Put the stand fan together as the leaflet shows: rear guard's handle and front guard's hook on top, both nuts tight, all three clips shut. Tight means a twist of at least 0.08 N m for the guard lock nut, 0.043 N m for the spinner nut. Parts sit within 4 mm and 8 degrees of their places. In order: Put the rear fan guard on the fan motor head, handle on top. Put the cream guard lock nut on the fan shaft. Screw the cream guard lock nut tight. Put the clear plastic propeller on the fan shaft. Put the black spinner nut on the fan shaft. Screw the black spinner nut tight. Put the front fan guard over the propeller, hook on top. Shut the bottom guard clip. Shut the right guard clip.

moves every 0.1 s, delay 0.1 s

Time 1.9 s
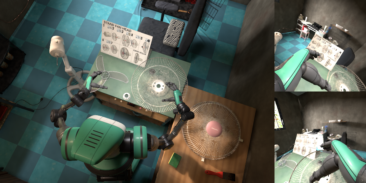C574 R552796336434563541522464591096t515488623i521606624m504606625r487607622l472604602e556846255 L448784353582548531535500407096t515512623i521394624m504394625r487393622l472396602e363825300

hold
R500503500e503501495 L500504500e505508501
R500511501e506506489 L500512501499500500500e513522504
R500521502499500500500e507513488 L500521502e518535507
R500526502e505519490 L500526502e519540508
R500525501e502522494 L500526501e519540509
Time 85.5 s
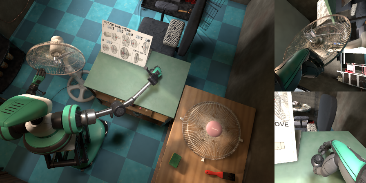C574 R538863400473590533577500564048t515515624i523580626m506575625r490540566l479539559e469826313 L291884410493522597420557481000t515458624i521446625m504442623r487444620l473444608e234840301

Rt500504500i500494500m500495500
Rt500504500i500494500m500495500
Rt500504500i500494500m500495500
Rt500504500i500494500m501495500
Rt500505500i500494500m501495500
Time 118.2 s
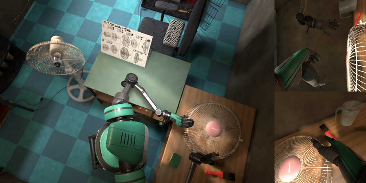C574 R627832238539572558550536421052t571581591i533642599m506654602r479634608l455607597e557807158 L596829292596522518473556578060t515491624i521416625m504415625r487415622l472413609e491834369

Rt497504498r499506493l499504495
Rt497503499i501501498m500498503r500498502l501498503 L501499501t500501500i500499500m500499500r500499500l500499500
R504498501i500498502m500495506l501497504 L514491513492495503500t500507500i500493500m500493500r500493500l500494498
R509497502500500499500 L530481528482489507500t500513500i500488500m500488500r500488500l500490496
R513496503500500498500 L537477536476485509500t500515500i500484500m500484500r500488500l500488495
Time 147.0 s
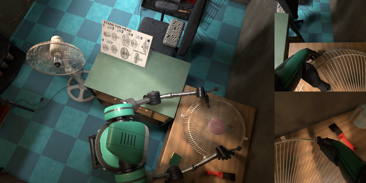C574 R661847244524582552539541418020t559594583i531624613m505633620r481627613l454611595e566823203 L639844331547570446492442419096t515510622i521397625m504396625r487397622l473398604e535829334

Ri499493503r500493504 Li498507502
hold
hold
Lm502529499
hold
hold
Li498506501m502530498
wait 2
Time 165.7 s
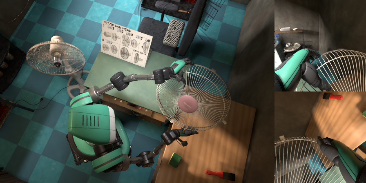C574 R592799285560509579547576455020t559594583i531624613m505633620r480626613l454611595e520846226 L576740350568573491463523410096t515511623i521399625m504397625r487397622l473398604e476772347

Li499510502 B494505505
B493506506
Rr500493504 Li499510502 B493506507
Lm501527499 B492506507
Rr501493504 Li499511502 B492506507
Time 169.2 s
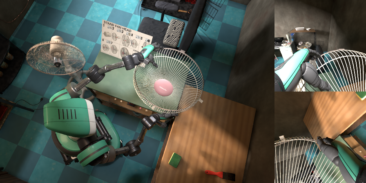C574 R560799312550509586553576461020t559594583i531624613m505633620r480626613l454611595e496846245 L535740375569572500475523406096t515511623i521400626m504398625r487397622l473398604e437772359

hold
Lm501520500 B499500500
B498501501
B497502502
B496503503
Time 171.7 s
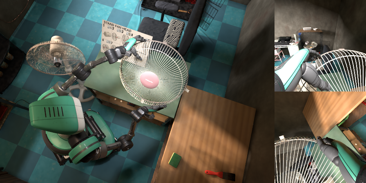C574 R541799326543509590555576466020t559594583i531624613m505633620r480626613l454611595e482846254 L512740386569572505482523404096t515511623i521400626m504398625r487397622l473398604e414772363

B496504503
B494504505
Lm501517501 B493505506
B493506506
B493506506
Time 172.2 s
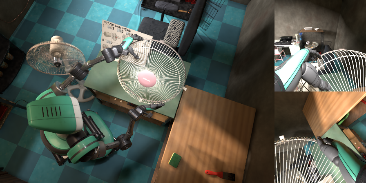C574 R537799329542509590556576466020t559594583i531624613m505633620r480626613l454611595e479846255 L507740388569573506484523404096t515511623i521400626m504397625r487397622l473398604e410772363

B492506507
B492506507
B492506507
B492506507
B492506507
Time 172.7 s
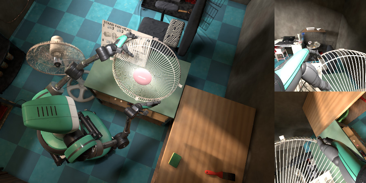C574 R530799333539509591557576468020t559594583i531624613m505633620r480626613l454611595e474846258 L498740392568572508486523404096t515511623i521399626m504397625r487397622l473398604e402772364

B492506506
B493506505
B494505505
Lm502518500 B496504505
B497503503
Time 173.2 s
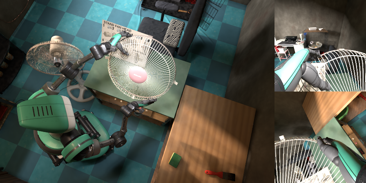C574 R524799336537509592557576469020t559594583i531624613m505633620r480626613l454611595e470846260 L491740394568572509488523403096t515511623i521399626m504397625r487397622l473398604e395772365

B497502502
hold
hold
Lt501494501 B499501501
B498502502
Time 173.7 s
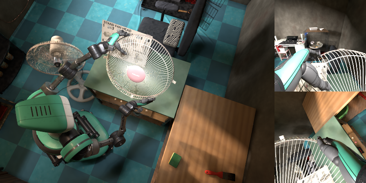C574 R522799337537509593558576470020t559594583i531624613m505633620r480626613l454611595e468846261 L488740395568572510489523403096t515511623i521399626m504397625r487397622l473398604e393772365

B497503503
B495503504
Li498512503m501518500 B494504505
B494505505
B493506506
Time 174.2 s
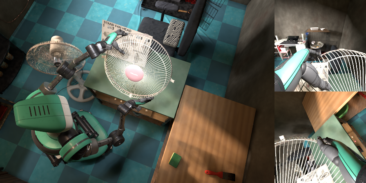C574 R518799339536509593558576470020t559594583i531624613m505633620r480626613l454611595e466846262 L484740397568573510490523403096t515510623i521399626m504397625r487397622l473398604e389772365

B492506507
B492506507
Li498511502 B492507507
B492507507
Lm502518500 B492506507
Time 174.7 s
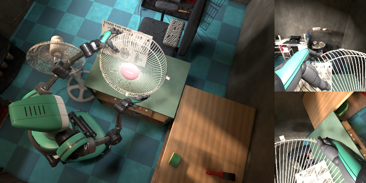C574 R511799343533509594559576472020t559594583i531624613m505633620r480626613l454611595e461846264 L476740399568572512492523403096t515510623i521400626m504397625r487397622l473398604e382772366

Li499509502 B492506507
B492506506
Lt500494501i499508502 B493505505
B494504505
Li499507502 B495504505
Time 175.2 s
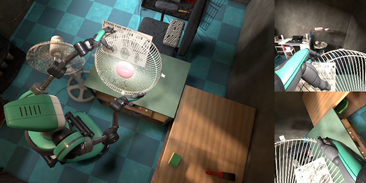C574 R504799346531509595559576473020t559594583i531624613m505633620r480626613l454611595e456846266 L467740402568572514495523403096t515511623i521400626m504397625r487397622l473398604e374773366

B497503503
Li499507502 B498502502
hold
Ri499494504 Li499507502
Li499507502 B499501500
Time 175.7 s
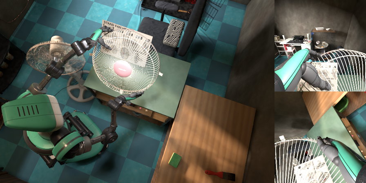C574 R501799347530509595560576474020t559594583i531624613m505633620r480626613l454611595e454846267 L464740403567572514496523403096t515510623i521399626m504397625r487397622l473398604e371773366

Li499506502 B499501501
B498501502
B498502502
B497502502
B497502503
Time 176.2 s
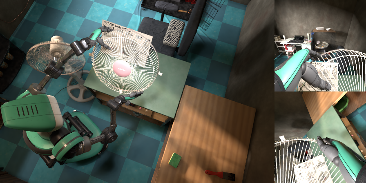C574 R500799348530509595560576474020t559594583i531624613m505633620r480626613l454611595e453846268 L463740403567573514496523403096t515510623i521399626m504397625r487397622l473398604e370772366

Li499505501 B496503504
B496504504
B495504504
Lt499495501i499504501 B494504504
B494505505
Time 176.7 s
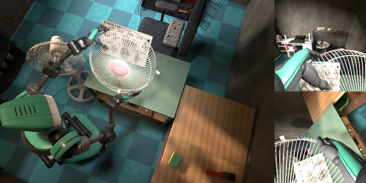C574 R496799350528509595560576475020t559594583i531624613m505633620r480626613l454611595e450846269 L458740405567572515497523403096t515510623i521399626m504397625r487397622l473398604e366772366

B494505506
Li499503500m503519499 B493506506
Li499503500 B492506506
Li499502500 B492506507
Li499500499 B492506508
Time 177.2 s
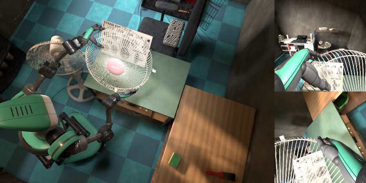C574 R490799352526509596560576476020t559594583i531624613m505633620r480626613l454611595e445846270 L451740406567572517500523403096t515511623i521399626m504397625r487397622l473398604e359772366

Li499499499m502519500 B491507508
Li499498499 B490508508
Li499497498 B490508508
Li499497498 B490508508
Li499496498 B490508509
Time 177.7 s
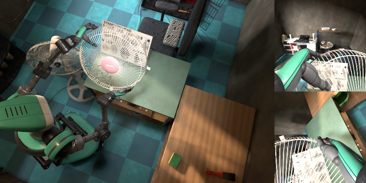C574 R481799356524509597561576478020t559594583i531624613m505633620r480626613l454611595e439846273 L440740409566572519502523403096t515511623i521398625m504397625r487397622l473398604e350772365

Lt500494501i499495498 B489509510
Li499495497 B488509510
Li499495497 B488509510
Rr501491505 Li499495497m501521500 B488509510
Ri500494503 Li500495497 B488510510
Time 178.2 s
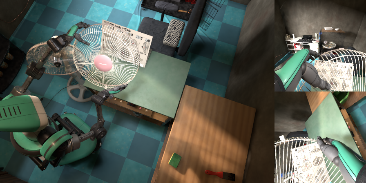C574 R471799360520509598562576480020t559594583i531624613m505633620r480626613l454611596e431846275 L428740411566573521506523403096t515509623i521395625m505395625r487397622l473398604e339772364

Lm501522500 B488510511
Lm501523500 B487510511
Rm500492504 B486510511
Li500501500 B486510511
Li501502501m500524501 B487510512
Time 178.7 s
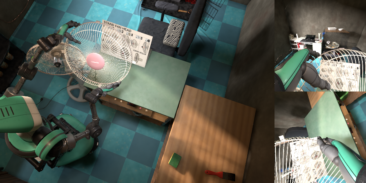C574 R458799363516509598563576483019t559594583i531624613m505632620r480626614l454611596e422846277 L414740413565573523509523403096t515509623i520394624m505395625r487397622l473398604e327772363

Ri499494503 Li501502501 B487511512
Li500502501 B486511512
Lm501525500 B486511512
Li500503501 B486511512
Lm501526500 B486511512
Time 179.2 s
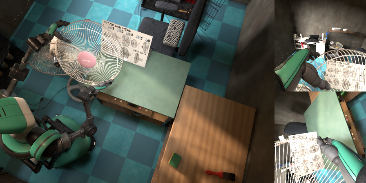C574 R445799367512509599563576485019t559594583i531623613m505632620r480625614l454610596e413846279 L398740415563573526514523404096t515509623i521396625m504395625r487397622l473398604e313772361

B485511512
Li500504501 B485511512
Lt501496501m500526500 B486511512
Lm500527500 B486511513
B486512513
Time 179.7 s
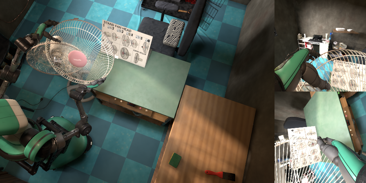C574 R431799370507509599564576488019t559594583i531623613m505632620r480626614l454610596e403846281 L381740415562573529518523404096t515509623i521397625m504396625r487397622l473398604e300772358

Lt501495501 B486511512
Lm501526499 B486511512
B485511512
B486511512
B486511512
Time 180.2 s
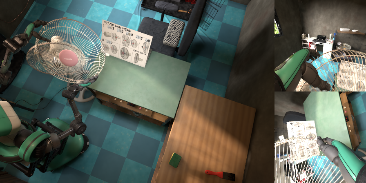C574 R417799372503510600564576491019t559594583i531623613m505632620r480626614l454610596e392846282 L365740416561573532522523405096t515510623i521398625m504397625r487397622l473398604e286772355

Lt502495501 B486511512
Li499502501 B486511511
B487510511
B487510511
B487510511
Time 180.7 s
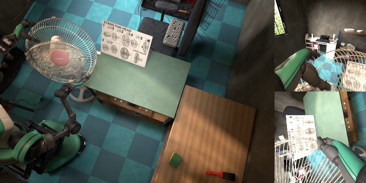C574 R403799374499510600565576494019t559594583i531623613m505632620r480626614l454610596e382846283 L349740415559573535526523406096t515510623i521397625m504397625r487397622l473398604e273772351

B487510511
Lt501495501 B488509511
B488509510
B488509510
B489509510
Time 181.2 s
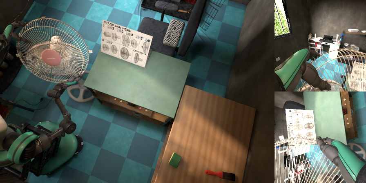C574 R390799375494510599565576496019t559594583i531623613m505632620r480626614l454610596e374846283 L335740414558573537530523408096t515510623i521397625m504397625r487397622l473398604e261772347

B489509510
Li500502501 B489509509
B490508508
Rm501492504 B491507508
B491507508
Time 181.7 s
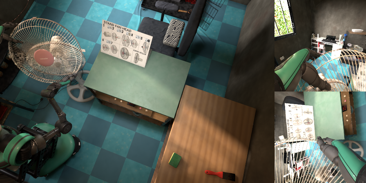C574 R379799376491510599565576499019t559594583i531623613m505632620r480626614l454610596e366846283 L322740412557572539533523409096t515510623i521398625m504397625r487397622l473398604e251772343

B491507508
Li500501500m501527498 B491507507
B492506507
Rm500492504 B493506507
B493506506
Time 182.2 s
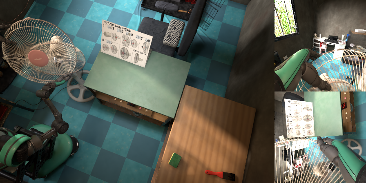C574 R370799376488510599565576500019t559594583i531624613m505632620r480626614l454611596e359846283 L313740411555572541536523410096t515511623i521399626m504397625r487397622l473398604e243772339

B493505505
Li500499500m501526499 B494504505
B495504505
Lt500494501i500499499 B495504504
B495504504
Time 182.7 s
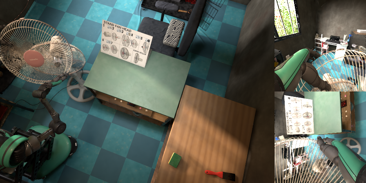C574 R364799376486510599565576502019t559594583i531624613m505632620r480626614l454611596e355846283 L306740410555572542538524410096t515511623i521398625m504397625r487397622l473398604e238772337

B496503504
Li499499499m502525499 B497503503
Li499498499 B497502502
Li499497498 B498502502
Li499497498 B499501502
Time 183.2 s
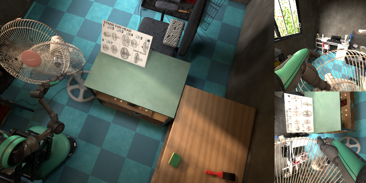C574 R360799376485510598565576502019t559594583i531624613m505632620r480626614l454610596e352846283 L301740409554572543539523411096t515511623i521398626m504397625r487397622l473398604e234772335

Li499496498 B499501501
Li499495497
Li499495497m501526499
Li500494497
Li500494497
